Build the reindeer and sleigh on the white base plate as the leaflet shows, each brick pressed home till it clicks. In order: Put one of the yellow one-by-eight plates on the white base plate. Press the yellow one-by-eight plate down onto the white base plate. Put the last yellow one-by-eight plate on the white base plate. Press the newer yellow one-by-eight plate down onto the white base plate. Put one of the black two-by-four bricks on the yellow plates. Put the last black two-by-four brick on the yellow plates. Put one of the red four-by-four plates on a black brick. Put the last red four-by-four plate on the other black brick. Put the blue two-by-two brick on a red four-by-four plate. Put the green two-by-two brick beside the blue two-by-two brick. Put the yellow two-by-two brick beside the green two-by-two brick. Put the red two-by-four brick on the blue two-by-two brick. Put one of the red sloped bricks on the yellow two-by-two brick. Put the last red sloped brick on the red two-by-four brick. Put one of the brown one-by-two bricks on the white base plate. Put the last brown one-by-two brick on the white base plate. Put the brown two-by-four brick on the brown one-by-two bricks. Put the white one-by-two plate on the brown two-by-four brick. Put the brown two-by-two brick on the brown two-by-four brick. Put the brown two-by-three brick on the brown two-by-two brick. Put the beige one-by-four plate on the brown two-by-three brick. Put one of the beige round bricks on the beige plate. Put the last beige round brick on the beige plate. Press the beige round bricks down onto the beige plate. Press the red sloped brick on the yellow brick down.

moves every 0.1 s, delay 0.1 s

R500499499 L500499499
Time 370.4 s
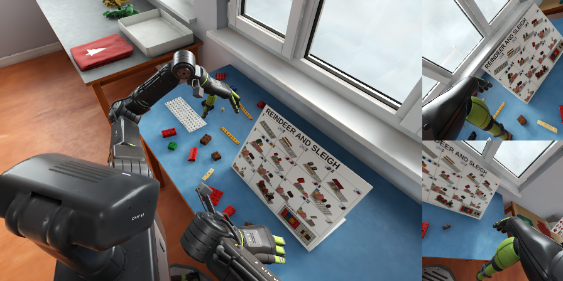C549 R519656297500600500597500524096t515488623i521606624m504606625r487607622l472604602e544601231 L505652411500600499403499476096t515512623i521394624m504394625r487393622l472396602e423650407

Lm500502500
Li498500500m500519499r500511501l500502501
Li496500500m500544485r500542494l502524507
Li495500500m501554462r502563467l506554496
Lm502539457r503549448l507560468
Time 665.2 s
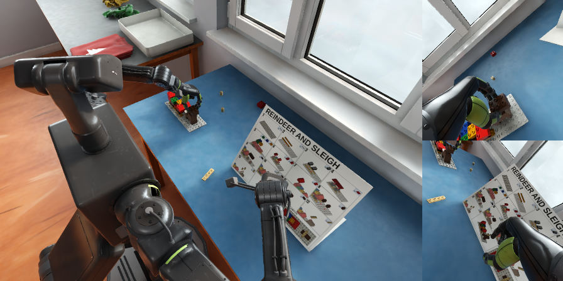C549 R538683347500600500535500594022t515521624i515572625m506543574r490540566l479539560e522635248 L475694466502600498415500447026t514476624i523435626m506434625r490458556l478458551e378645468

L497507504
L499506501
L499502500500500500500
hold
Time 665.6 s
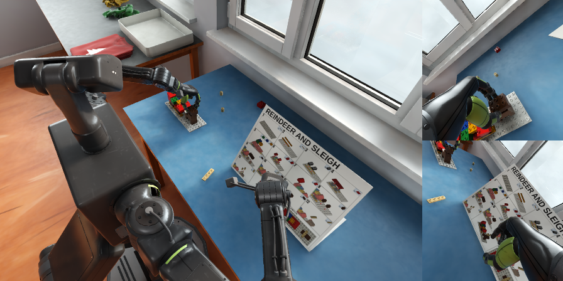C549 R538683347500600500535500594022t515521624i515572625m506543574r490540566l479539560e522635248 L474696468502600498418500443026t514475624i523435626m506434625r490458556l478458551e376645468

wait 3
L500500499
L501502499500501500500
L500503499e500496501
L500503500500501500500e499496501
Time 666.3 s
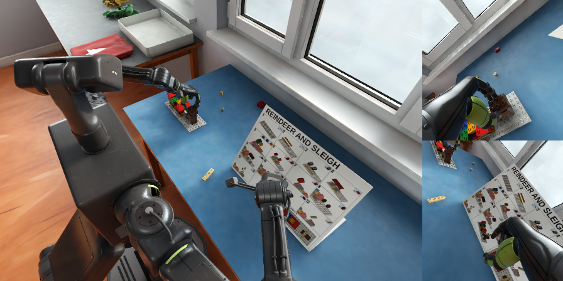C549 R538683347500600500535500594022t515521624i515572625m506543574r490540566l479539560e522635248 L474697468502600498417500444026t514476624i523435626m506434625r490458556l478458551e377645468

L500502500
L500504499
L500504500
L499504500
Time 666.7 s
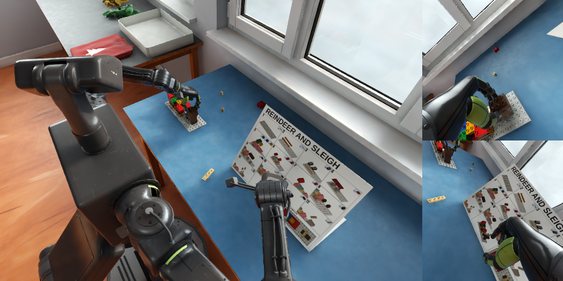C549 R538683347500600500535500594022t515521624i515572625m506543574r490540566l479539560e522636248 L474698468502600498417500444026t514475624i523435626m506434625r490458556l478458551e377644468

L499506500
L499509500
L499510500
L499509500
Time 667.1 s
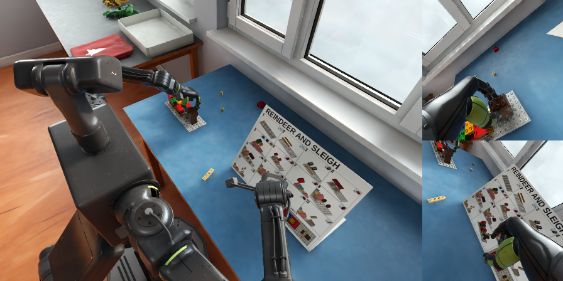C549 R538683347500600500535499594022t515521624i515572625m506543574r490540566l479539560e522635248 L474699468502600498417501444026t514475624i523435626m506434625r490458556l478458551e377645468

hold
hold
L499503500
L499499500t501481495i499510497m500508497r500499499
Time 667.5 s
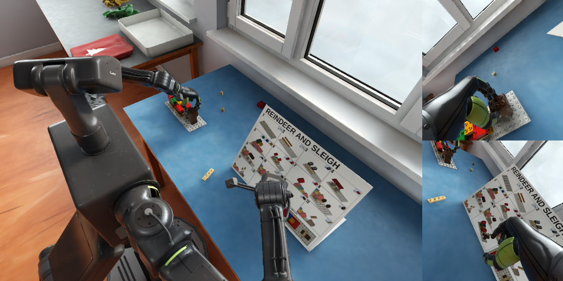C549 R538683347501600500535499594022t515521624i515572625m506543574r490540566l479539560e522636248 L474700468503600499417501444026t514475624i523435626m506435625r490458556l478458551e377645468

L499499500t500493499i500504499m500503499r500499500
Lt500501500i500499500m500499500r500501500
Lt500503500i500497500m500497500r500501500
Lt500504500i499496500m500496500
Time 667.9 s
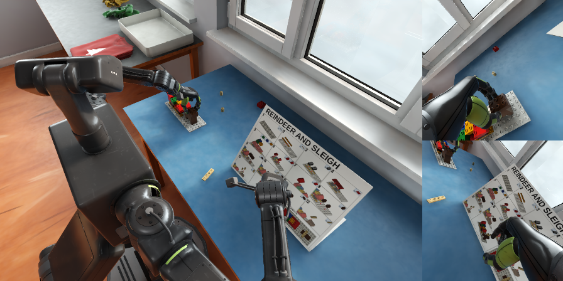C549 R538683347500600500535500594022t515521624i515572625m506543574r490540566l479539560e522636248 L474699468502600498417500444029t514477624i523433626m506433625r490458556l478458551e377645468

hold
Lt500501500i500496500m500497500r500500502l500501501
Lr500501504l500500503
L500498499t501499500r500499505l500501503
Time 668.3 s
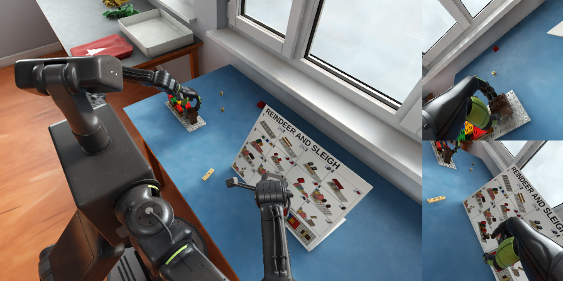C549 R538683347500600500535500594022t515521624i515572625m506543574r490540566l479539560e522636248 L474699468502600498417500444036t514480624i523429626m506429625r490459557l478459552e376645468

L500494500r500501505l501503504
L500488500r500501504l501502503
L500483500r500502503l501501503
L500480499t500505500i501494500m500494500r500500502
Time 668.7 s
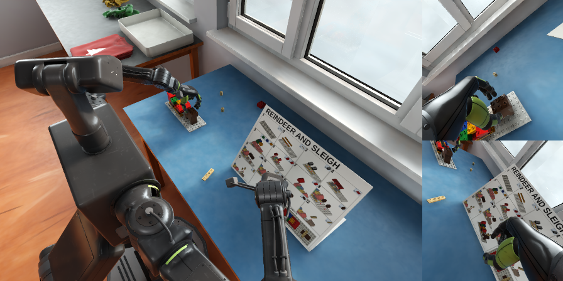C549 R538683347500600500535500594022t515521624i515572625m506543574r490540566l479539560e522636248 L474696468502600498417500444036t515479624i523427626m506428625r490460563l479461557e376644468

L500482499t500517500i501483500m500483500r500500502l500500502
L500487500m500484500
L500497500
L500505500t500503500
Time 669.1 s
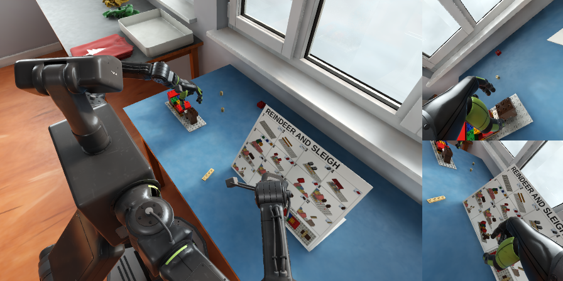C549 R538683347500600500535500594022t515521624i515572625m506543574r490540566l479539560e522636248 L474690468502600498417501444067t515494624i524412626m506412625r490460566l478461559e376643468

L500506500
hold
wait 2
Lt500501500i499499500m500501500
Lt500504500i497495500m499511498
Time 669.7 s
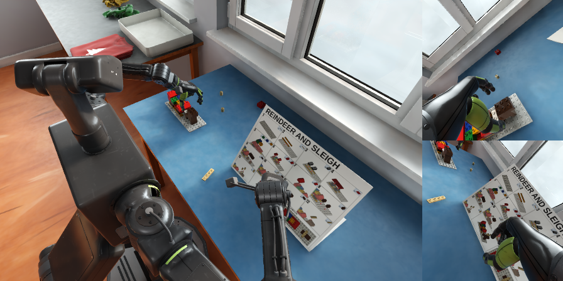C549 R538683347500600500535500594022t515521624i515572625m506543574r490540566l479539560e522636248 L474692468502600498417500444070t515496624i524411626m506411625r490460566l478461559e376643468

Lt500510500i494489500m498534482
Lt500513499i494487498m499540463
Lt500512498i494491497m501530459
Lm501512473
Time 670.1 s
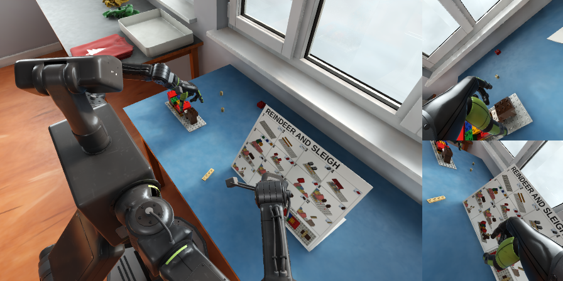C549 R538683347500600500535500594022t515521624i515572625m506543574r490540566l479539560e522636248 L474692468502600498417500444068t515508624i518398625m505451596r490460566l478461559e376643468

Lm501503489
Lm501501494
Lm500500495
hold
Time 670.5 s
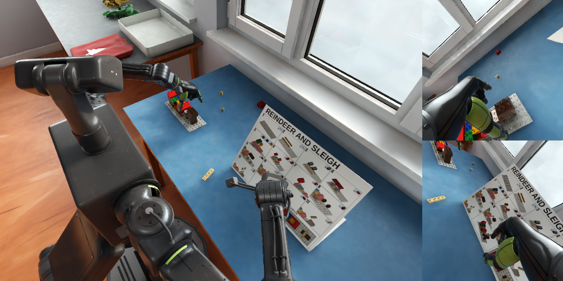C549 R538683347500600500535500594022t515521624i515572625m506543574r490540566l479539560e522636248 L474692468502600498417500444069t515512623i515399625m506457576r490460566l478461559e376643468

hold
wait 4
L502501491500499500500t500496501i500501500
L504502481500498500500t500489502i500510500
L506504473500497500500
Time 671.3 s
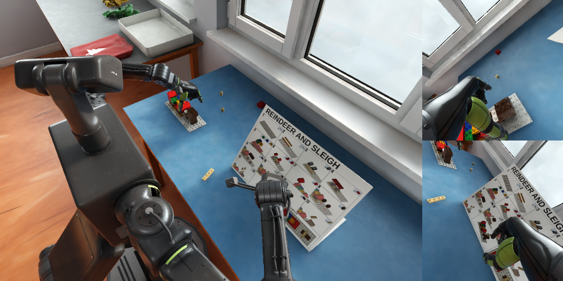C549 R538683347500600500535500594022t515521624i515572625m506543574r490540566l479539560e522636248 L474692467502600498417500444068t515512623i515400626m506457574r490460566l478461559e377643468

L507505468500496500500t500493501i500502499
L509507461500495501500t500495500i500500499
L510508456500495501500
L511508453501494500500t500499500i500503500
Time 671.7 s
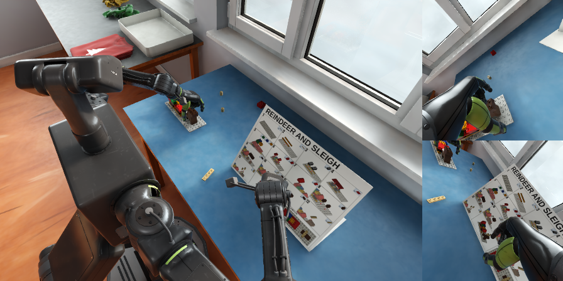C549 R538683347500600500535500594022t515521624i515572625m506543574r490540566l479539560e522636248 L478694453502600498421500439054t515501625i515407625m506457574r490460566l478461559e386649470

L511508452501493500500t500492501i500509501m500500499r500499499l501499499
L511508451500493501500t500499500i500500501m500499500r500500501l501500501e557527491
L512508451500493501500i500497500m500500501r500500501l500500501e560526485
L512508452500493501500l500500501e559526479
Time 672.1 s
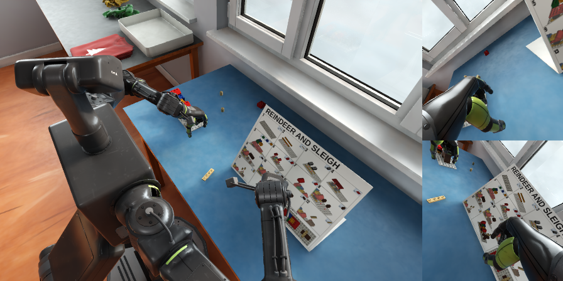C549 R538683347500600500535500594022t515521624i515572625m506543574r490540566l479539560e522635248 L483698432501600499427500432045t515495625i515413626m506457573r490460565l479461559e408661468

L511509452500494501500e558520475
L511508453500494501500e560497480
L510507456500495501500e562473483
L508507463500495500500e555468481
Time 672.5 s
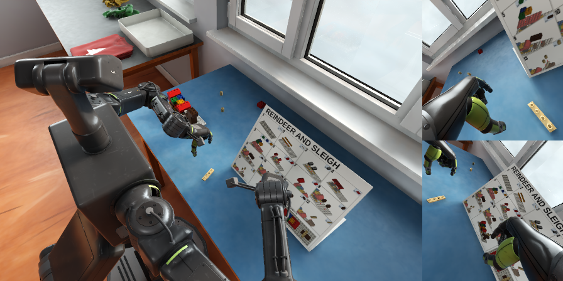C549 R538683347500600500535500594022t515521624i515572625m506543574r490540566l479539560e522635248 L488702411500600499434500425050t515498625i515409626m506457575r490460566l479461560e434667458

L506507468500496500500e545476477
L505507473500497501500e534486478
L504507478499498501500e524493480
L502509485499499500500e514497488
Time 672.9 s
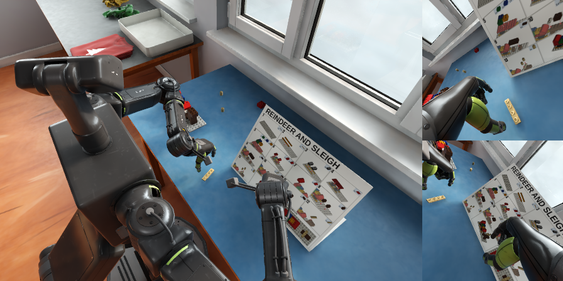C549 R538684347500600500535500594022t515521624i515572625m506543574r490540566l479539560e522635248 L492706396500600501439501421050t515498625i515409626m506457575r490460566l479461560e455657449

L501509492e508498492
L500506497e504499496
hold
hold
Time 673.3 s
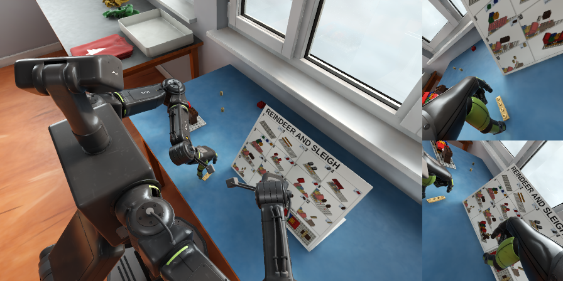C549 R538683347500600500535500594022t515521624i515572625m506543574r490540566l479539560e523635248 L493709392500600500440500420050t515498625i515409626m506457575r490460566l479461560e459656446

hold
L499505500e501499499
L499511500e502497499
L500513500e503496499
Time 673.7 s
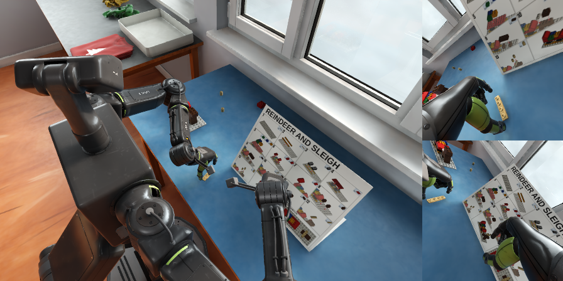C549 R538683347500600500535499594022t515521624i515572625m506543574r490540566l479539560e523635248 L493711392500600500439500420050t515498625i515409626m506457575r490460566l479461560e459656445

L500513501e502498499
L499511501
L499507500t500499499i500503497
L499504500t500496495i500504495
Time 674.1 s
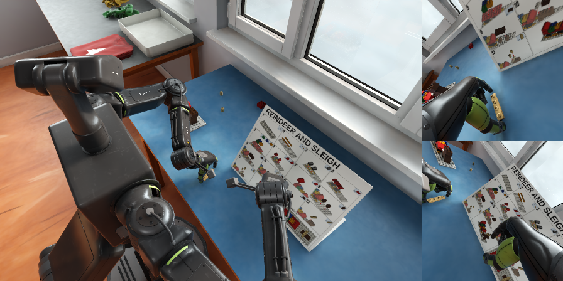C549 R538683347500600500535500594022t515521624i515572625m506543574r490540566l479539560e523635248 L493717392500600500439500420050t515498625i515409625m506457575r490460566l479461560e460655445

L499504500t500494493i500506493
L499504501t500494493i500504492
L499503500t500494492i500504492
L499502500t500494491i500504492
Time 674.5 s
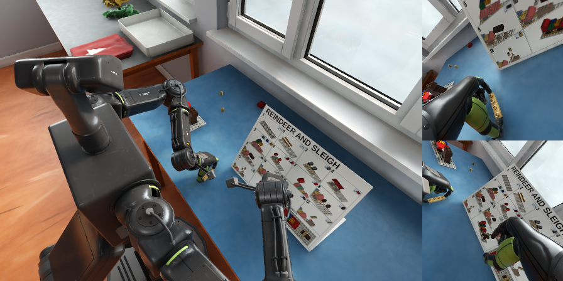C549 R538683347500600500535500594022t515521624i515572625m506543574r490540566l479539560e523635248 L493718392500600500439500420040t515492617i515416616m506457575r490460566l479461560e459656445

L499501500t501493492i501505493
Lt500497501i500503502m500500499r500500499
Lt500496503i501506503m500500497r500500498l500500498
L499497500t499494501i501509499r500500497
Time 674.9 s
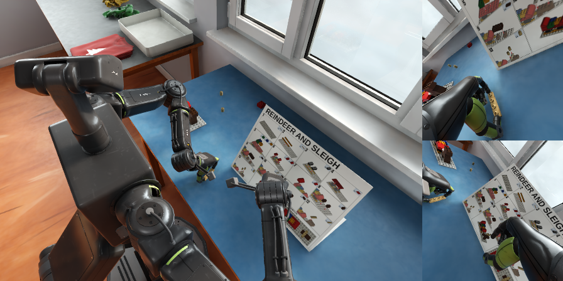C549 R538683347500600500535500594022t515521624i515572625m506543574r490540566l479539560e523635248 L493719392500600500439500420035t516488611i515418612m506457574r490460566l479461560e459657445

L498496500t500493497m501500497r500500497l501500497
L499493501i501508496m501500497r500500497
L499490501t500491497m500500497l500499498
L499489500t499491498i501509498m500500497r500499498l500499498
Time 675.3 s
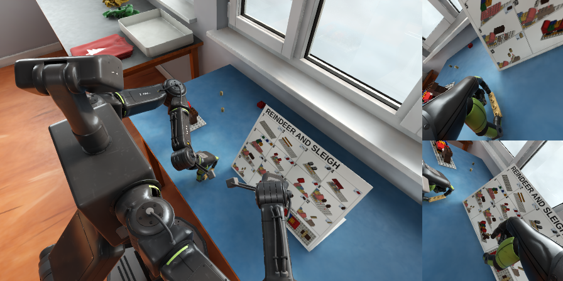C549 R538683347500600500535500594022t515521624i515572625m506543574r490540566l479539560e523635248 L493717392500600500439500420035t516488611i515418611m507457570r490460562l479461556e460656445

L499488500t499490498i501511498r500499498
L499487500m500499498r500499498l500499498e504488501
L499487500t500489498i501512497m500499498r500499498e506484499
L499491500t500488498i502513497
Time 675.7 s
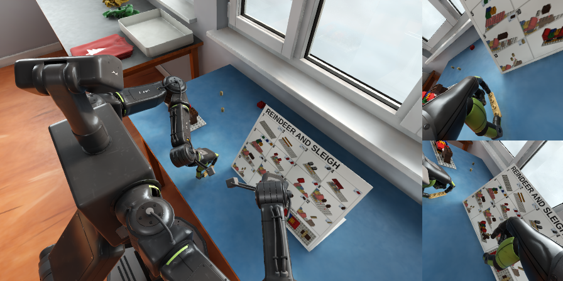C549 R538683347500600500535500594022t515521624i515572625m506543574r490540566l479539560e523635248 L493712392500600500439500420035t515488611i515418611m506456567r490459560l479459554e460653445

hold
Lt500486497i502515496m500500498r500499498l500500499
hold
L499498501t501485497i502516496l500499498
L497493506500501500500
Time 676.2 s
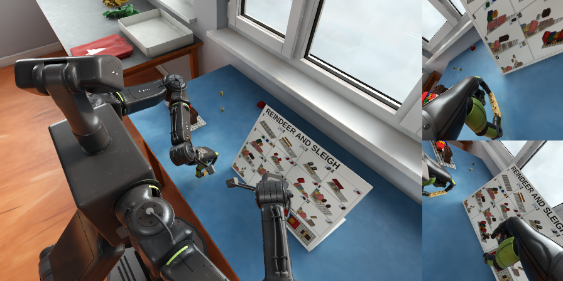C549 R538683347500600500535500594022t515521624i515572625m506543574r490540566l479539560e523635248 L493710392500600500439500420036t515488611i515418611m506456564r490458558l478459553e461651445

L495488514m500499499r499499499e492485513
L493487524500502500500e484478522
L490489533499504500500e472478529
L488489541499505499500
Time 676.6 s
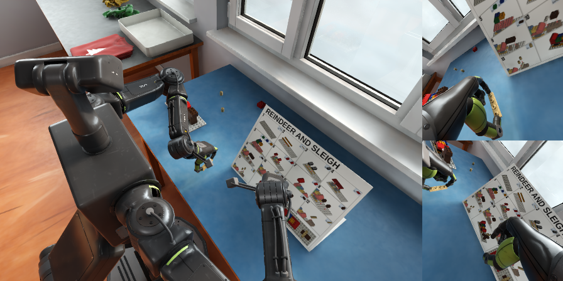C549 R538683347500600500535499594022t515521624i515572625m506543574r490540566l479539560e523635248 L491707398500600500438500422036t515488611i515418611m506455563r490457557l478458551e457645451

L486489547499506499500
L486489549499507499500
L486489550500507499500e433480529
L486489550500507499500e430481521
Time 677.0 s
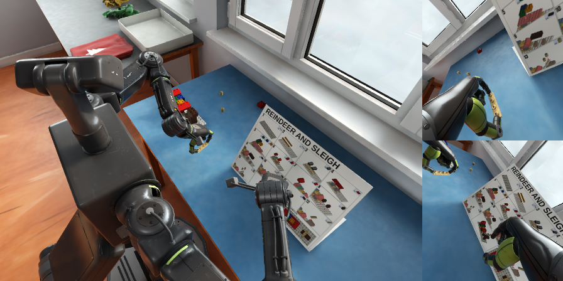C549 R538683347500600500535499594022t515521624i515572625m506543574r490540566l479539560e522635248 L486702417501600498431499427036t515488611i515418611m506455563r490457556l478458551e434637467

L486488550499507499500
L486489550499507499500
L486489550499507499500
L487489548500506499500
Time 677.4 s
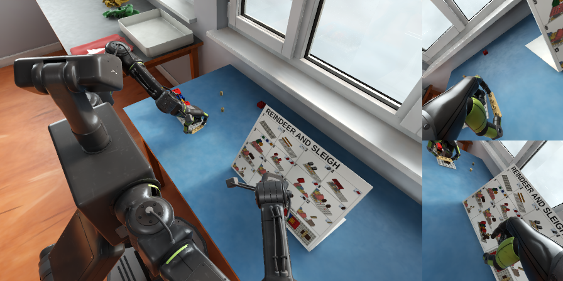C549 R538683347500600500535499594022t515521624i515572625m506543574r490540566l479539560e522635248 L480698439502600497424499435036t515488611i515418611m506455563r490457556l478458551e403631473

L488490544500505499500
L490492539500505499500
L491494534500504499500
L493496529500503499500
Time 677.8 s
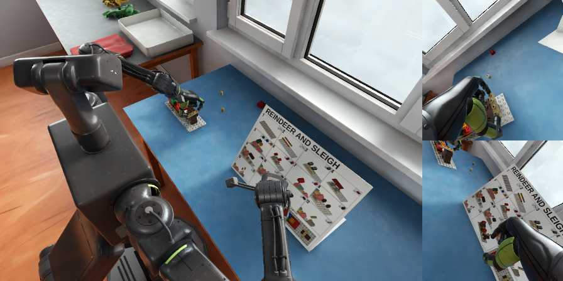C549 R538683347500600500535499594022t515521624i515572625m506543574r490540566l479539560e522635248 L475694458503600496419500442036t515488611i515418611m506455563r490457556l478458551e381631470

L494499523
L496504514500501500500
L498507507
L499505502
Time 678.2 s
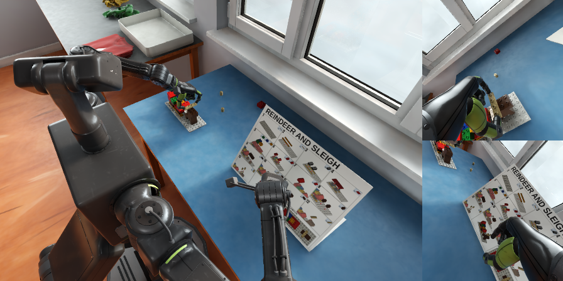C549 R538683347500600500535500594022t515521624i515572625m506543574r490540566l479539560e522635248 L473694469503600495417500445036t515488611i515418611m506455563r490457556l478458551e375632468

hold
hold
hold
hold
L500500500500501501500
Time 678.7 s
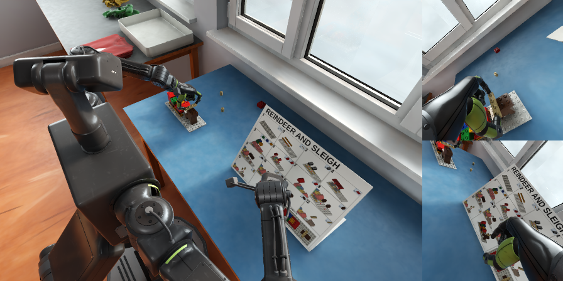C549 R538683347500600500535500594022t515521624i515572625m506543574r490540566l479539560e522635248 L472695469503600495417500445036t515488611i515418611m506455563r490457556l478458551e375632468

L500501501500502501500
L500502501
L500503500500501500500
L500503500
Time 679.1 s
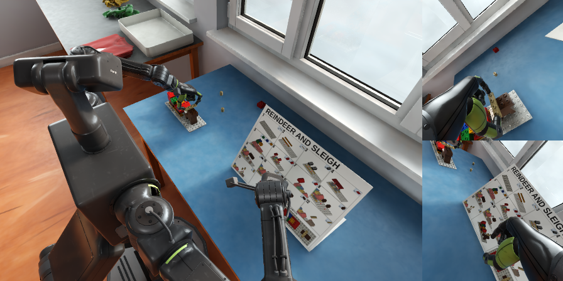C549 R538683347500600500535500594022t515521624i515572625m506543574r490540566l479539560e522635248 L472696470502600495416499446036t515488611i515418611m506455563r490457556l478458551e375632468

L500503500
L500504499
L500504499
L499506499
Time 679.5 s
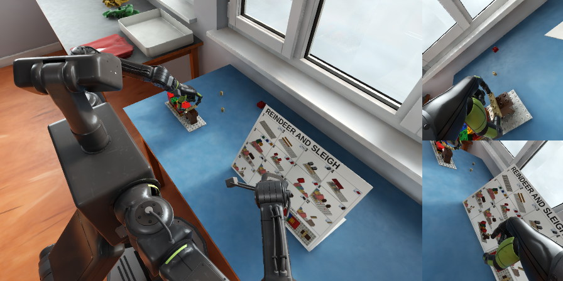C549 R538683347500600500535499594022t515521624i515572625m506543574r490540566l479539560e522635248 L473698470502600496415500447036t515488611i515418611m506455563r490457556l478458551e376633468

L499507499
hold
hold
L500502500
L499499500t499488498i502512497
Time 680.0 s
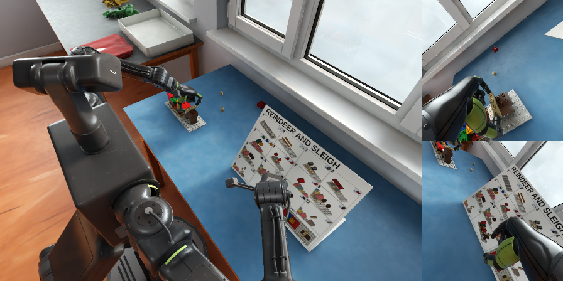C549 R538683347500600500535499594022t515521624i515572625m506543574r490540566l479539560e522635248 L473698470503600496415500447036t515488611i515418611m506455563r490457556l478458551e376633468

Lt500496499i501504499
L500499499t500501502i500499502
Lt500503505i500496506
Lt500506509i500494509
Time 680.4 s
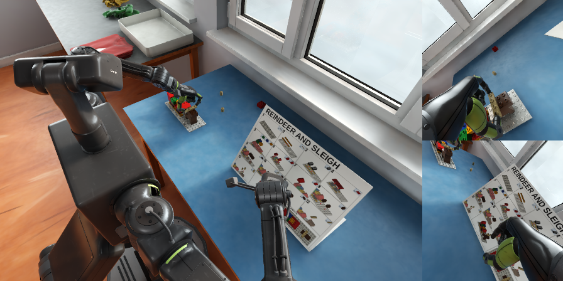C549 R538683347500600500535500594022t515521624i515572625m506543574r490540566l479539560e522635248 L472698470502600495415499447036t515488611i515418611m506455563r490457556l478458551e376633468

L500499500t500506509i500496509m500501505r500502504l501502502
Li500497506m500500506r500500504l500501503
Lt499501502i500500502m500500506r500502506l500502505
Lt499499500m500501505r500500504
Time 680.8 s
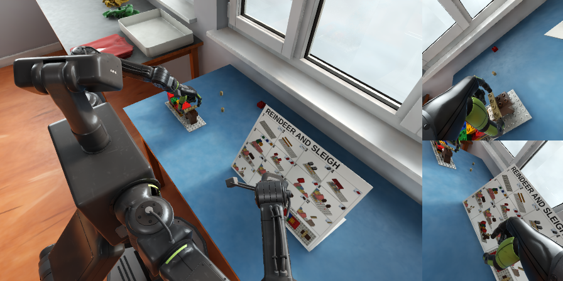C549 R538683347500600500535500594022t515521624i515572625m506543574r490540566l479539560e522635248 L473698469502600495415499447047t515495621i515411623m506455567r490458559l478460553e376633468

L499494500t500500499m500501504r500500502
L499488500m500501503r500500502l501500502
L500483500m500500502
L500481499t500501502i500499501l501500502
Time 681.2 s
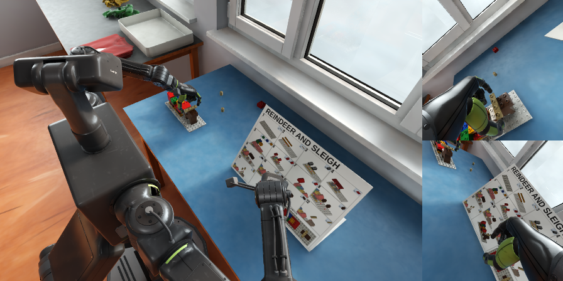C549 R538683347500600500535500594022t515521624i515572625m506543574r490540566l479539560e522635248 L472696470502600495415499447045t515494621i515412623m506456573r490458563l478461557e375632468

L500482499t500500502r500501501
L499487500t500501502l500500501
L499497500r500501501
L500505500
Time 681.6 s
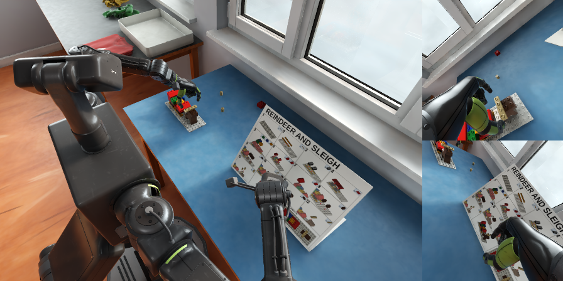C549 R538683347500600500535500594022t515521624i515572625m506543574r490540566l479539560e522635248 L472689469502600495415499447047t515495623i515411624m506456574r490459565l479461559e374631468

L500506500
L500502500
hold
hold
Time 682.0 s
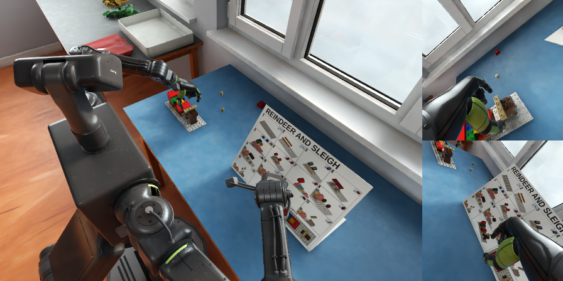C549 R538683347500600500535500594022t515521624i515572625m506543574r490540566l479539560e522635248 L472691470502600495415499447047t515496624i515411624m506456574r490460566l478461559e374632468

Li500499501m500500501
Lt500504501i502495502m499499512
Lt500510501i505491502m498490532
Lt500513500i506487500m499461546
Lt500511499i506492500m501441536
Li504494499m502457516
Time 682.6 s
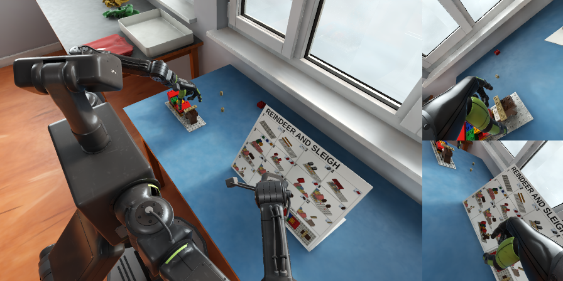C549 R538683347500600500535500594022t515521624i515572625m506543574r490540566l479539560e522635248 L472691470502600495415499447069t515506624i520400626m504444610r490460566l478461559e375632468

Lm501475501
Lm500490499
Lt500501500
hold
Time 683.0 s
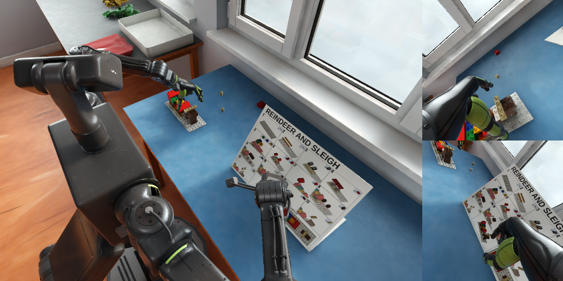C549 R538683347500600500535500594022t515521624i515572625m506543574r490540566l479539560e522635248 L472691470502600495415499447096t515512623i523396625m506396625r490460566l478461559e375632468

hold
L508498503501501500500t500487501i500512500m500512500e508495502
L517496508501503500500t500486501e517491505
L525495512501505500500t500487501i500511500m500512500e523491507
